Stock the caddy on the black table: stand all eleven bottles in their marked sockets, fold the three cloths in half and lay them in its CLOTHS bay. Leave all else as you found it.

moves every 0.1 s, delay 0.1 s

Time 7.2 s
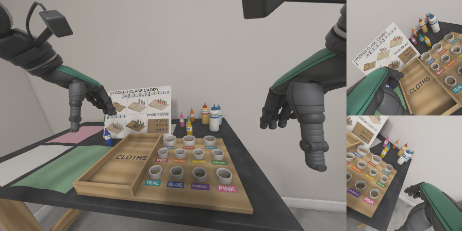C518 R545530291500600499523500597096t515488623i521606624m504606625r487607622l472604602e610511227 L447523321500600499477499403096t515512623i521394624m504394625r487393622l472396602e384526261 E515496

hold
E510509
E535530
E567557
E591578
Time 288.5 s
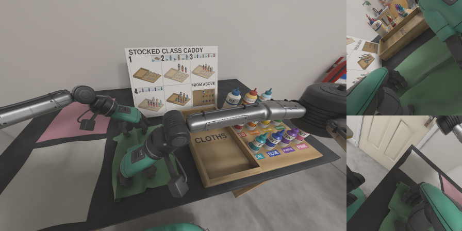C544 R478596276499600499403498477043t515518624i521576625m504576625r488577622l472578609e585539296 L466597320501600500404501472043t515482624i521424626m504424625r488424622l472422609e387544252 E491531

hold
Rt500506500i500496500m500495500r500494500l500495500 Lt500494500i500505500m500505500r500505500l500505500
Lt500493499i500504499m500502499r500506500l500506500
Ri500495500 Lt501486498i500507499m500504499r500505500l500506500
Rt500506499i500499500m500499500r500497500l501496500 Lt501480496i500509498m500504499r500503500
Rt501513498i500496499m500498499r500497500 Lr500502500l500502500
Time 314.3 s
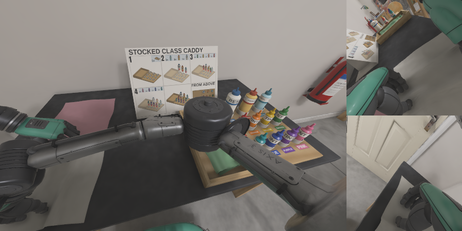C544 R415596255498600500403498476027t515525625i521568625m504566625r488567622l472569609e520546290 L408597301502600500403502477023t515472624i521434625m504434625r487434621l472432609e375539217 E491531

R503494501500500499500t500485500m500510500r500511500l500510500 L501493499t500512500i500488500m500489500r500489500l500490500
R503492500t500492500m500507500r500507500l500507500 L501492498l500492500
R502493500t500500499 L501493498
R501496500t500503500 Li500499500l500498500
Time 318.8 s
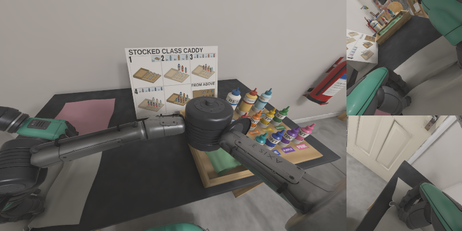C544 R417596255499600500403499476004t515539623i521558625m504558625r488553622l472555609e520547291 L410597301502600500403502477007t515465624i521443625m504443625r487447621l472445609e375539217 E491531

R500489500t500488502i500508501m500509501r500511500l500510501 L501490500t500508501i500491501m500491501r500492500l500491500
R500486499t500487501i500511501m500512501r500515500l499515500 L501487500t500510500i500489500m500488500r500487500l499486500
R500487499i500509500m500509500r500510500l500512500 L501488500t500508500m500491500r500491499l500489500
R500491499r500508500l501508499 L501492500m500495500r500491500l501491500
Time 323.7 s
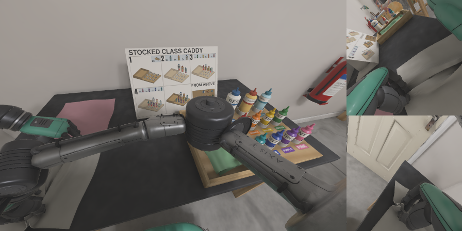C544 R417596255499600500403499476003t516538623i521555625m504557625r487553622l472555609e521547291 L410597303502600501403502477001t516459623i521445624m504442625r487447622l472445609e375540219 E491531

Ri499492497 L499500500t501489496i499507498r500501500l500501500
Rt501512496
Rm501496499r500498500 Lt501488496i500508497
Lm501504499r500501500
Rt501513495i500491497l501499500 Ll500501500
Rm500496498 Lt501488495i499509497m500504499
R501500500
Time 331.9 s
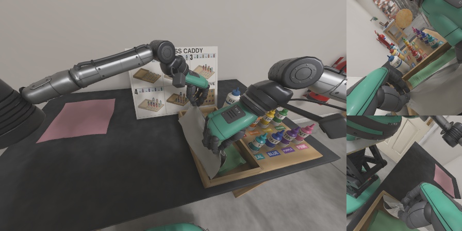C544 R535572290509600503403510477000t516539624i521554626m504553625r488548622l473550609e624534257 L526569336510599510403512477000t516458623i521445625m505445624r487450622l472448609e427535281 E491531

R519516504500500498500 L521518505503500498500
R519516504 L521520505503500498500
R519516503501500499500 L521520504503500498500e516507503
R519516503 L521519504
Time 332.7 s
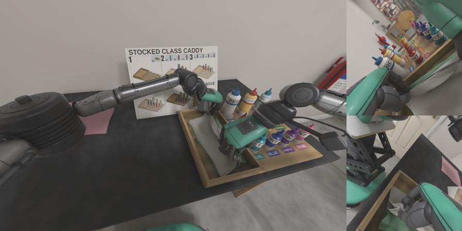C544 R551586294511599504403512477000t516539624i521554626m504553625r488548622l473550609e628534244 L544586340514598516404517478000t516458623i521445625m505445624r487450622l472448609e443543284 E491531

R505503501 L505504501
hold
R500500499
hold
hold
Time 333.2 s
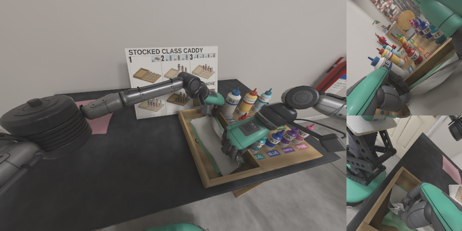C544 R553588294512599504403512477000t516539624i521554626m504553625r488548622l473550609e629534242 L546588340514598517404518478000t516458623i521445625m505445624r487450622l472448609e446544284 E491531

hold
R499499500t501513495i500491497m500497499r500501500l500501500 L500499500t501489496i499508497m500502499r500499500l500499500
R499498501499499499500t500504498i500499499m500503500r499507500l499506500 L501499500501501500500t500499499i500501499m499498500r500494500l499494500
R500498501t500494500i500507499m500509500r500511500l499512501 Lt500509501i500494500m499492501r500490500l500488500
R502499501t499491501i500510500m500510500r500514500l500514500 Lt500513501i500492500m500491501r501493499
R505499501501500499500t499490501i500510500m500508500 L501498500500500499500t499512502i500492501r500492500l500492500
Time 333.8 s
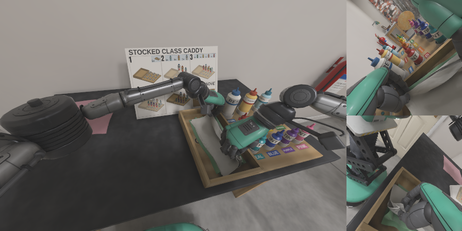C544 R553587294512599503404513476004t516538623i521556625m504557625r487555622l472556609e628534243 L546587340514597518404518479002t516460623i521443625m504442625r487444622l471442609e446544284 E491531

R507498501501500498500t500495501i500505501m500503501l501506499 L503496500500500498500t499506501i500496500r500494500l501496500
R509496502501500497500i500501500m500501500r500502500 L504494500501500497500
R511494503501501496500l500501500 L504491500501501496500
R510491502501500495500 L503488501501501495500l500499500
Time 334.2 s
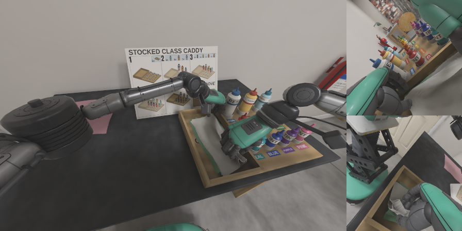C544 R556587295515599504404516476021t515529625i521565626m504565625r487564622l473567609e629534242 L548586341517597518404520479020t515471625i521436625m504435625r488436621l473434609e446545284 E491531

R508487502501500496500 L503485500501501496500
R504483501 L500482499
R501480500500500499500 L497480499500500499500e495489501
R494478498 L494480498
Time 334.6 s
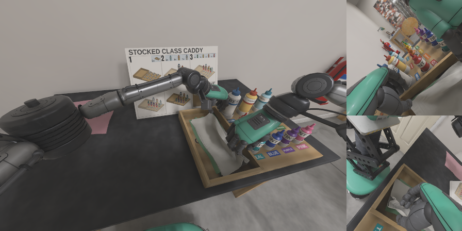C544 R559581296520598505405521477021t515529625i521564625m504565625r487565622l472567609e629533242 L549580341522596519405525481021t515471625i521436625m504435625r488435621l473433609e445544284 E491531

R489478497 L491482498
R492487498 L493489498
hold
R500500500
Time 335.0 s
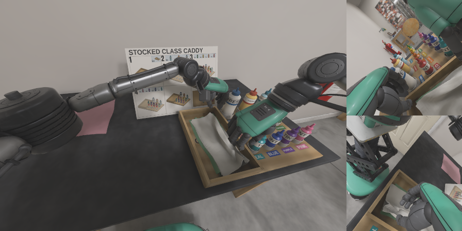C544 R557573295521598506405522477021t515529625i521564625m504565625r487565622l472567609e628533245 L546573340523596519405526481021t515471625i521436625m504435625r488435621l473433609e442540284 E491531

hold
R499501499t500503500i500498500m500498500r500497500l500498500 L499501497t500497500i500502500m500503500r500502500l500503500
R492506496499500505500t500504499i500499500m499500500l500497500 L494508486495500503500t501496499i500501500m500501500r500503500
R484512493498500509500t501510498i500496499m500498500 L489517474491499506500t501490497i500504499m500502499
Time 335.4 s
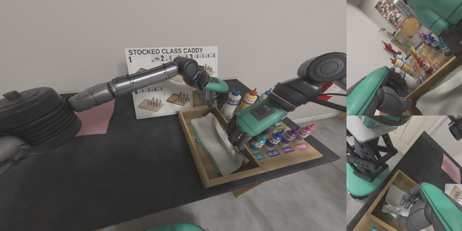C544 R556574295521598505405521477020t515530625i521564625m504564625r487564622l472566609e628533245 L546573340522596519405526481020t515471625i521436625m504436626r488436621l472434609e441540284 E491531

R484517493498500509500t500501500i500499500m500501500 L487521470489499508500t500499500i500499500m500501500
R487520495499500508500t500505499i500497500m500499500 L487521473489499508500t500495499i500502499m500502499e491498499
R494520498499500505500t499497501i500500501m500498501 L493520480493500506500t501491497i500505499m500503499
R501518500500500503500t500502500i500499500m500499500 L500517488497500504500t501487495i499507498m500504498
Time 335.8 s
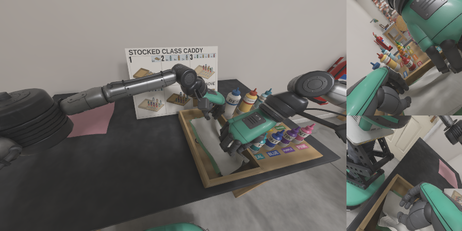C544 R550580293508600502403509476012t516535624i521561625m504564625r487562622l472564609e629533243 L540581328512599505404513477012t515465624i521438625m504438625r488438621l472436609e437541283 E491531

R507513501500500501500t500496501i500501500m500499500 L508513496499500501500t500506502i500496501m500499501
R512508502501500499500 L513508501500500498500t499511504i500496502
R513505503501500497500m500499500 L515506503501500496500
R513505503501500496500 L515505503501500495500
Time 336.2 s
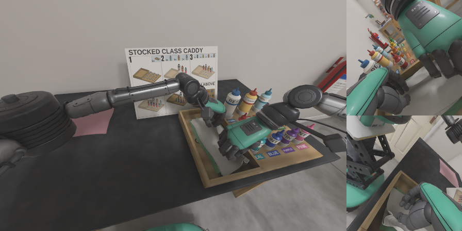C544 R552586293507600503403507476013t515533624i521561625m504562625r487562622l472564609e629533241 L543587325511599502403511476010t515464623i521438625m504439625r488438621l472436609e439542283 E491531

R510505502501500496500 L513505503501500496500
R507505501500500497500 L510506503501500497500
R504504501500500498500 L506505501
R502503501 L502504501
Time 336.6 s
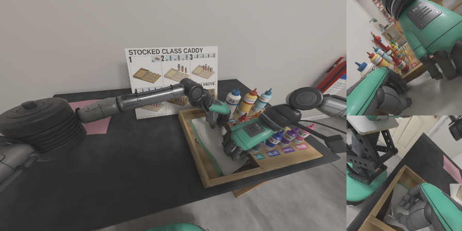C544 R557589294512599504404512476014t515532625i521562625m504561625r487562622l472564609e629533240 L549590326516599503404517477014t515467625i521439626m504438625r488438621l472436609e443546283 E491531

R500502500
R500500500 L500499499
R499493499 L500493499
R498486499 L498485501
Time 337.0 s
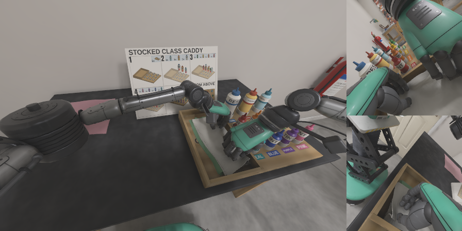C544 R557590294512599504404513476014t515532625i521562625m504561625r487562622l472564609e629533240 L549591327517599504404517477014t515467625i521439626m504438625r488438621l472436609e443546283 E491531

R494478499500500501500 L494477502500500501500e496486502
R491474498500500502500 L491473502500500502500e495483502
R494483498 L493482502e497489501
R498494499 L498493500
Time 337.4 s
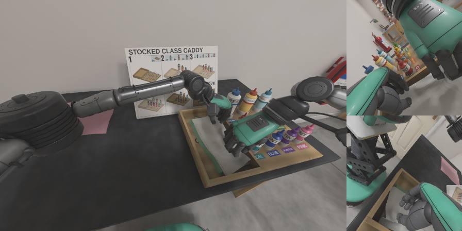C544 R555581294511599504404512476014t515532625i521562625m504561625r487562622l472564609e629533240 L547582327515599504404516477014t515467625i521439626m504438625r488438621l472436609e442541284 E491531

hold
hold
R493497499t500497500i500502500m500503500r500503500l500503500 L493497499t500503500i500498500m500498500r500498500l500498500
R485493496t500492500i500508500m500508500r500508500l500508500 L484494497t500508500i500493500m500493500r500492500l500493500
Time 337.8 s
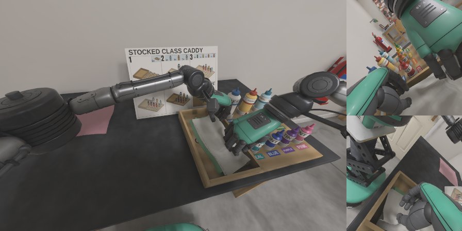C544 R554580294511599504404511476014t515532625i521562625m504561625r487562622l472564609e629533241 L547581327515599504404515477014t515467625i521439626m504438625r488438621l472436609e441541284 E491531

R476490494t500487500i500513500m500513500r500512500l500512500 L475490495t500513500i500487500m500488500r500490500l501490500
R470489492t500488500i500512500m500512500r500512500l500512500 L469489494t500513500i500487500m500488500r500490500l500488500
R463491491500500501500 L463491493r500491500l500491500
R457494491e490502533 L458494492499500501500e463497490
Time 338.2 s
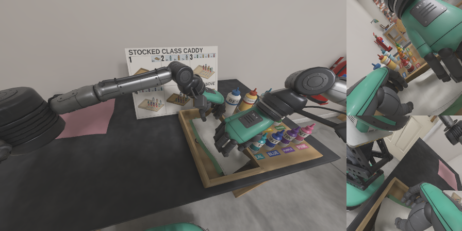C544 R545577291511599503404511476038t515520625i521574625m504574625r487574622l472576609e628534247 L537577326515599504404516477038t515479625i521426626m504427625r488428621l473425610e432540282 E491531

R455497491499501502500 L454497493499501503500e463496488
R454499491499501503500 L453499493499501504500e465498486
R454500490499500504500 L453500493498501504500e466500483
R453500490500500503500 L452500494498501503500e468499482
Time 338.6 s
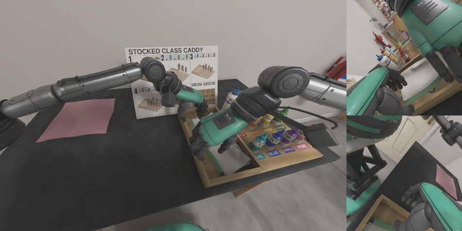C544 R526575287508600502403509477044t515517625i521577625m504577625r487577622l472579609e622534262 L518575322512599504403513477045t515483625i521423626m504424625r488422621l473421610e416539277 E491531

R453500491500501503500 L452500495499501503500
R453501491500501504500 L452501495499500504500
R454500492499501504500e468500533 L453500495499500504500
R454501492499501504500e465498531 L453500496499501504500
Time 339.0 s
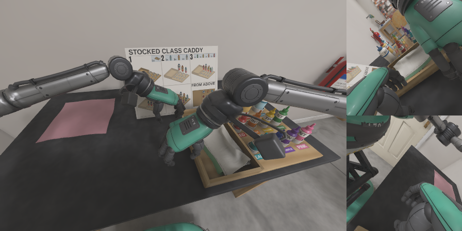C544 R506575282504600501403504477044t515517625i521577625m504577625r487577622l472579609e610536279 L497576320507600502403508477045t515483625i521423626m504424625r488422621l473421610e402539268 E491531

R455501492500500504500 L454500496499501504500
R455501493500500503500 L454501497498501503500
R454501497500501502500 L453501500
R452502500e454498522 L450503503499500501500e482499477
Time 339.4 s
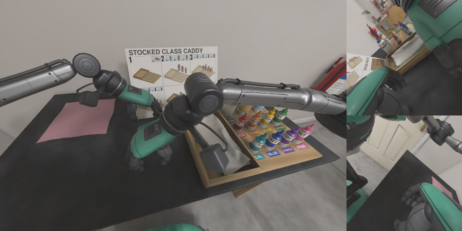C544 R486576278500600499403500478044t515517625i521577625m504577625r487577622l472579609e593536292 L477576318503600501402503479045t515483625i521423626m504424625r488422621l473421610e392540258 E491531

R451504504e452498519 L448503507
R451505509e452500514 L448504511500500501500
R453506514e455502510 L451506516
R457506517e460503506 L457506520
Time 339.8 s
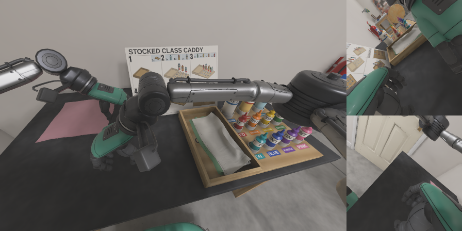C544 R465577279500600499402499478044t515517625i521577625m504577625r487577622l472579609e572535300 L455577320502600500402502479045t515483625i521423626m504424625r488422621l473421610e385539249 E491531

R465508521e467505503 L467508523
R472506525 L476506527
R477507529 L482506532
R479507534 L485506537
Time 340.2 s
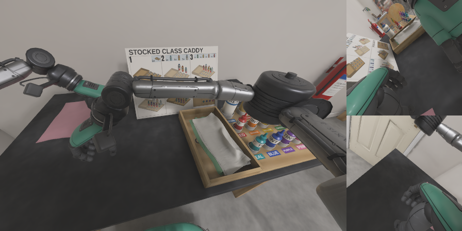C544 R449580287499600499402499478044t515517625i521577625m504577625r487577622l472579609e557536301 L439581330502600500402502479045t515483625i521423626m504424625r488422621l473421610e386541251 E491531

R483506537 L487506539
R486505535 L489505538
R491504529 L493503531
R494503522 L496502523
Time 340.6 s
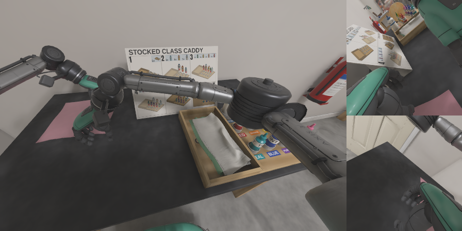C544 R441583302499600499402499478044t515517625i521577625m504577625r487577622l472579609e548540300 L433584346502600500402502479045t515483625i521423626m504424625r488422621l473421610e397542263 E491531

R496502518e492499499 L497502518
R497501514 L497502516
R499501508 L498501510
R500501503
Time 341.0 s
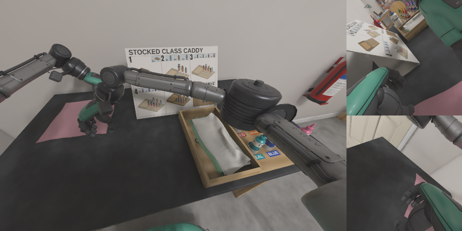C544 R438584310499600500402499478044t515517625i521577625m504577625r487577622l472579609e544540300 L431585355502600500402502479045t515483625i521423626m504424625r488422621l473421610e406540271 E491531

R500499500500499500500
L500499499
hold
B500501500
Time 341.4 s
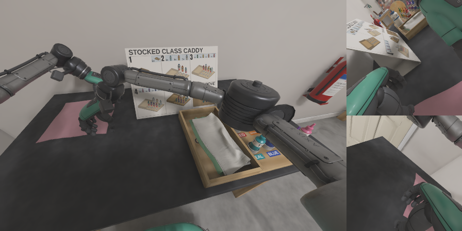C544 R438584311499600499403499478044t515517625i521577625m504577625r487577622l472579609e543541300 L431585356502600500402502479045t515483625i521423626m504424625r488422621l473421610e407540272 E491531

B504507501
R500500500 B512519502
B520532502
B525542503
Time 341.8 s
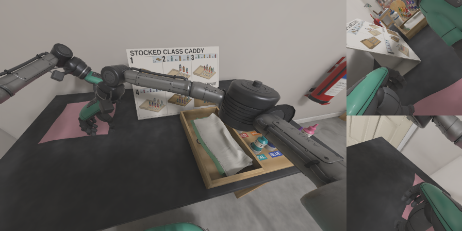C544 R438583312498600500403498478044t515517625i521577625m504577625r487577622l472579609e541541301 L431584356501600501402501479045t515483625i521423626m504424625r488422621l473421610e405540273 E491531

B528547504
B528548504
B526544503
B521535503
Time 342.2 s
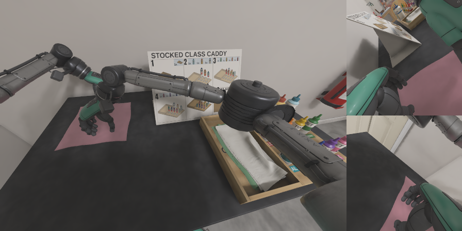C544 R438584311499600499403499478044t515517625i521577625m504577625r487577622l472579609e544541300 L431585356502600500402502479045t515483625i521423626m504424625r488422621l473421610e408540271 E491531

B514523502
B506511501
hold
hold
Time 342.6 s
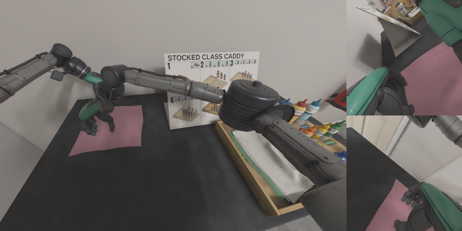C545 R439584311499600499403499478044t515517625i521577625m504577625r487577622l472579609e544541299 L431585356502600500402502479045t515483625i521423626m504424625r488422621l473421610e408540271 E491531

hold
hold
hold
hold
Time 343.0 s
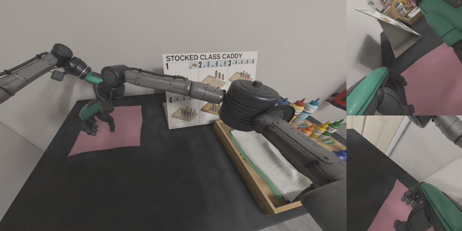C544 R438584311499600499403499478044t515517625i521577625m504577625r487577622l472579609e543541300 L431585356501600500402502479045t515483625i521423626m504424625r488422621l473421610e407540272 E491531

hold
hold
hold
R499507499 L500507500
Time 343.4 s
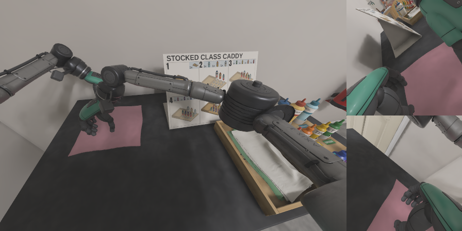C544 R438584311499600499403499478044t515517625i521577625m504577625r487577622l472579609e543541300 L431585356501600500402502479045t515483625i521423626m504424625r488422621l473421610e407540272 E491531

R499514499 L501514500
R500518499 L501518500
R500517499 L501518501
R500516498 L500517500
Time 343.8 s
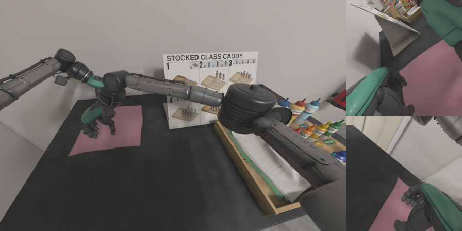C544 R438589311499600499403499478044t515517625i521577625m504577625r487577622l472579609e543543300 L431590356502600500402502479045t515483625i521423626m504424625r488422621l473421610e408543272 E491531

R500513499 L500513500
R500510499 L500509499
R500507500 L501507500
R500504500 L501504500
